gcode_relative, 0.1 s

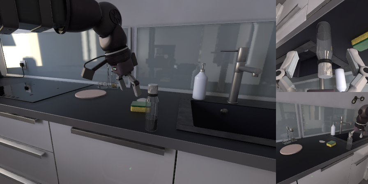R 572 -243 1071, 28 -21 -93, 59 80 0, 70. Camera 212 -385 1174, 92 31 -26, 32 -95 2

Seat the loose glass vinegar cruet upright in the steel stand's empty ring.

G4 P0
